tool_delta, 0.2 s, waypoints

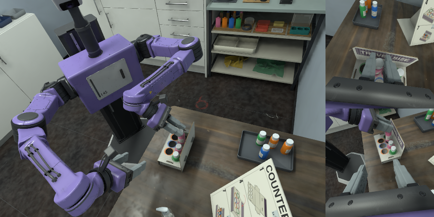R -191 570 297, 39 64 66, 86 0 -51, 60. L -42 641 450, 73 62 -29, -37 0 -93, 21. Base. Camera 777, -13 74 66, 99 17 0

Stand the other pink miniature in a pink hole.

R500500500 L497500502499500501479
